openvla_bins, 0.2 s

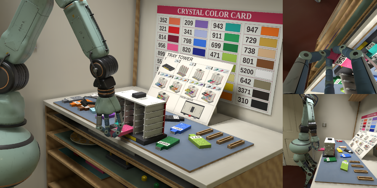R -115 143 1283, 5 94 34, 71 -27 65, 13, tips 0 -8 143, 17 6 146, -16 7 147. Base. Camera 527, 5 -96 -26

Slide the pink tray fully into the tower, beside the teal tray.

125 129 125 128 128 128 0 128 127 129 127 129 128 128 128 128 128 128 128
